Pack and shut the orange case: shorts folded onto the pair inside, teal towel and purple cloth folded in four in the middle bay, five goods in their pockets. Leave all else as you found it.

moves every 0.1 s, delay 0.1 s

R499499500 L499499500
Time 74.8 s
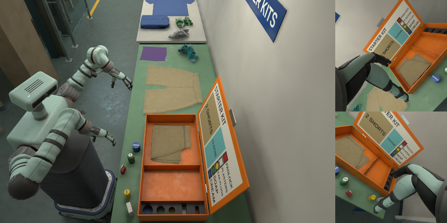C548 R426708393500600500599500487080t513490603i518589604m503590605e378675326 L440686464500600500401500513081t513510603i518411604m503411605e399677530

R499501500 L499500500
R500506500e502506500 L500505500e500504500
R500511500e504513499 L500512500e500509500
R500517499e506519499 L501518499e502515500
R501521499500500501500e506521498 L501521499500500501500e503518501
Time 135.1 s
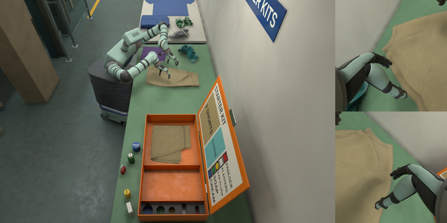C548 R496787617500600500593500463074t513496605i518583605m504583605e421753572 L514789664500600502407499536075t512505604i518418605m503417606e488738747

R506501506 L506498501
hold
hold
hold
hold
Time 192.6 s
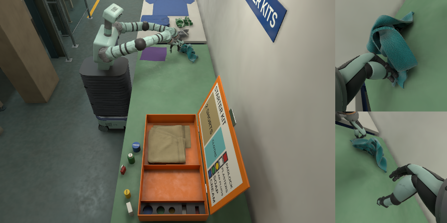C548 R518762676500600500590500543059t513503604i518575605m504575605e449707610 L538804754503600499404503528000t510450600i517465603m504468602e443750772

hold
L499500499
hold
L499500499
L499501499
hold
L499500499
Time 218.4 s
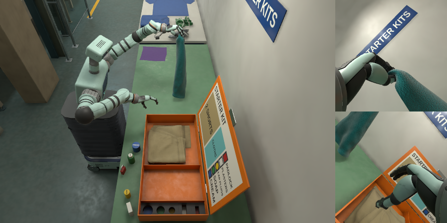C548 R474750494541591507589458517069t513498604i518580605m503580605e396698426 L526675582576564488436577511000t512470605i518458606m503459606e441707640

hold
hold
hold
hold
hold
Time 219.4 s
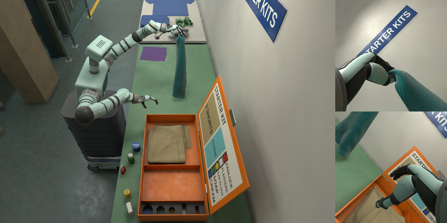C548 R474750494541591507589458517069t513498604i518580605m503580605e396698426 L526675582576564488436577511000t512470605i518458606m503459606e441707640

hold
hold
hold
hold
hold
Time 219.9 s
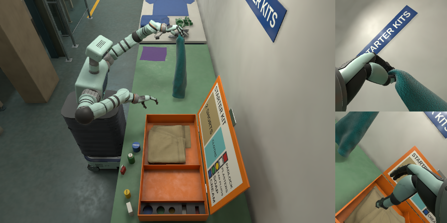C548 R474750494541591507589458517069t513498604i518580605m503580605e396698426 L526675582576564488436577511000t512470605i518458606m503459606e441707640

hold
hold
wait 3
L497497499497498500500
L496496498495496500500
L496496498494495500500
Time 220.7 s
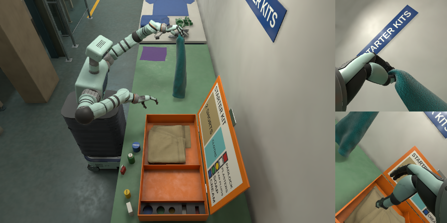C548 R474750494541591507589458517069t513498604i518580605m503580605e396698426 L525675582576564487436577508000t512470605i518458606m503459606e441707639

L496496498494494500500
L496497498494494500500
L495497498493494500500
L495496498492494500500
L495496498492494501500
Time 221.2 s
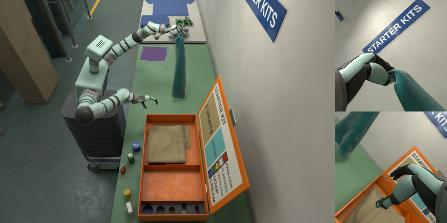C548 R474750494541591507589458517069t513498604i518580605m503580605e396698426 L524674581577563488436577494000t512471605i518458605m503459606e442706637

L495496497492493501500
L495496497492493500500
L495495497492493500500
L495495497492492500500
L495495497491492500500
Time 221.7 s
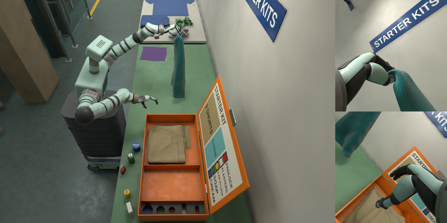C548 R474750494541591507589458517069t513498604i518580605m503580605e396698426 L522672578578562488438573473000t512471605i518458605m503459606e444705632

L495496497491492501500
L495496497491492501500
L494495497491492500500
L494495497490491500500
L495496497490491500500
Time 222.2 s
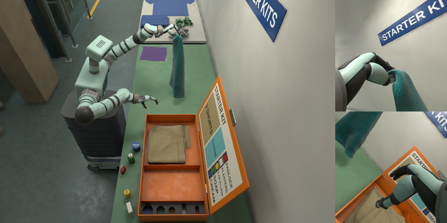C548 R474750494541591507589458517069t513498604i518580605m503580605e396698426 L520670576579560489443566451000t512471605i518458605m503459606e445703625

L495495497491492500500e500494486
L494495497491492500500
L494496497490491501500
L494495497490491501500
L494495496490492500500
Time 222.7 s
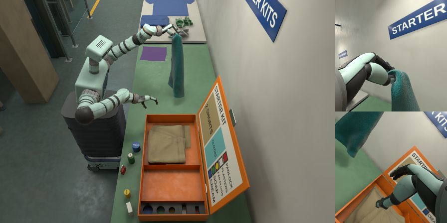C548 R474750494541591507589458517069t513498604i518580605m503580605e396698426 L518668574580559491452555431000t512471605i518458605m503459606e446700617

L494496496490492500500
L494496497491492500500
L495495498491492500500
L495495498491492501500
L494496497491492501500
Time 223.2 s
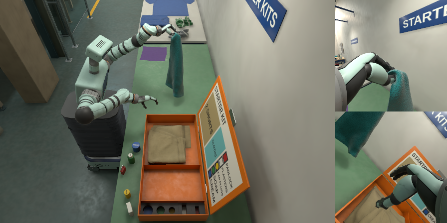C548 R474750493541591507589458517069t513498604i518580605m503580605e396698426 L516667572581558493463542417000t512470605i518458605m503459606e445698607

L494496497491492500500
L495496498491492500500
L495496498491492500500
L494496498492493500500
L494496498492493500500
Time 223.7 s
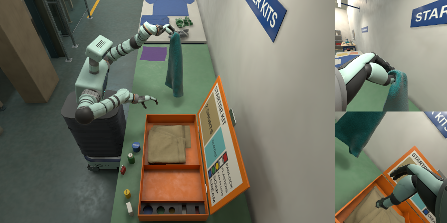C548 R474750493541591507589458516069t513498604i518580605m503580605e396698426 L514665570582558495476526407000t512470605i518458605m503459606e443695597

L495497498492493500500
L495496499493494500500
L495496499493494500500
L495496499493494500500
L495497499493494500500e490496480
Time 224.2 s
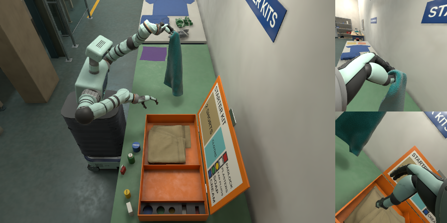C548 R474750493541591507589458517069t513498604i518580605m503580605e396698426 L513663568582557497489510401000t512470605i518459605m503459606e439692588

L495498499494495500500e490496481
L495498499495496500500e488493483
L496498501497497500500e491495489
hold
hold
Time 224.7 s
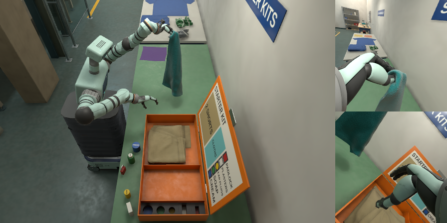C548 R474750493541591507589458517069t513498604i518580605m503580605e396698426 L511662567582557498497500400000t511470605i518459605m503459606e433688580

hold
hold
hold
L497500501
hold
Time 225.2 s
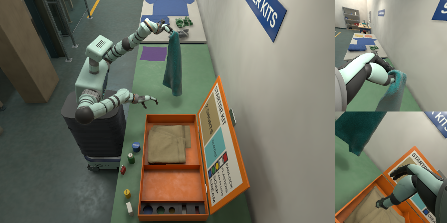C548 R474750493541591507589458517069t513498604i518580605m503580605e396698426 L511662567582557498498500400000t511470605i518459605m503459606e433688580

hold
hold
hold
hold
hold
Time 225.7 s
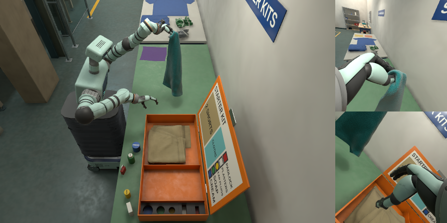C548 R474750493541591507589458517069t513498604i518580605m503580605e396698426 L511663567582557498498500400000t511470605i518459605m503459606e433688580

hold
hold
hold
hold
hold
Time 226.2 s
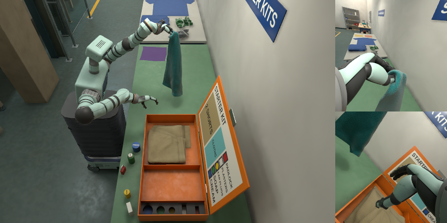C548 R474750493541591507589458517069t513498604i518580605m503580605e396698426 L511663567582557498498500400000t511470605i518459605m503459606e433688580

hold
hold
hold
hold
hold
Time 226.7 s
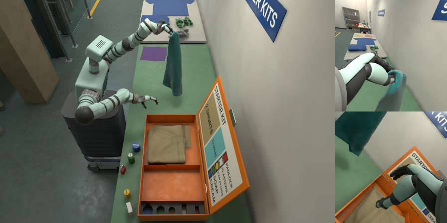C548 R474750493541591507589458517069t513498604i518580605m503580605e396698426 L511663567582557498498500400000t511470605i518459605m503459606e433688580

hold
hold
hold
hold
hold
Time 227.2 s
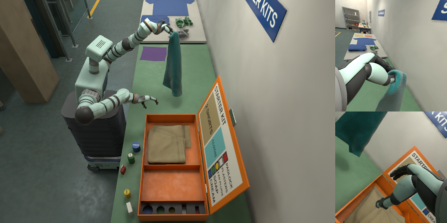C548 R474750493541591507589458517069t513498604i518580605m503580605e396698426 L511663567582557498498500400000t511470605i518459605m503459606e433688580

hold
hold
hold
hold
hold
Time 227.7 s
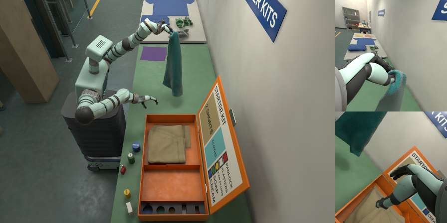C548 R474750493541591507589458517069t513498604i518580605m503580605e396698426 L511663567582557498498500400000t511470605i518459605m503459606e433688580

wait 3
R498499502501500501500
R497501506503499503500
R494504513506498506500
R491507521510497510500
R488509528515497514500
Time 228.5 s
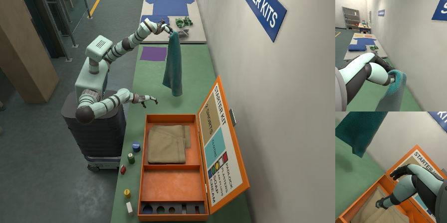C548 R474751495538592511591461516069t513498604i518580605m503580605e397697427 L511663567582557498498500400000t511470605i518459605m503459606e433688580

R484509536520497518500
R480509543524497523500
R475506550528498528500e523491516
R471501556532500532500e526492518
R470495560535502537500e530497519
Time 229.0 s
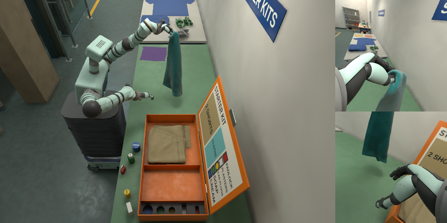C548 R462757518498587550599495512069t513498604i518580605m503580605e406693433 L511663567582557498498500400000t511470605i518459605m503459606e433688580

R470488562538504542500e534501521
R473479562540507546500e537506522
R479471560541509550500e540511523
R488466555541512554500e540517524
R499465547541514557500e540524524
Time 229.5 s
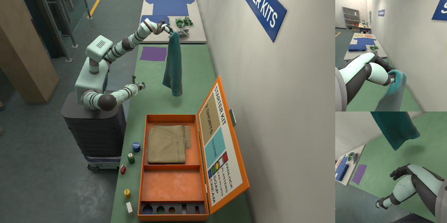C548 R447746553462512592575562523069t513498604i518580605m503580605e424694445 L511663567582557498498500400000t511470605i518459605m503459606e433688580

R511468538540516559500e539532524
R522474529539517560500e536535524
R529484519537518560500e533538523
R533497511535519558500e529543522
R533509505531520555500e524544522
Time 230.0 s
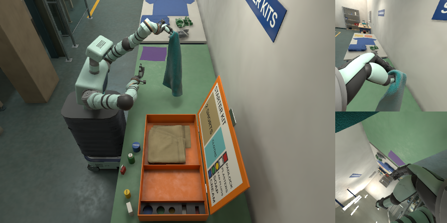C548 R457729571528435571502574567069t513498604i518580605m503580605e443709459 L511663567582557498498500400000t511470605i518459605m503459606e433688579

R530520500528521551500e520544519
R524528496524521547500e514542520
R516533495520519543500e510540517
R510534494517518538500e507537515
R504532494514516532500e505533513
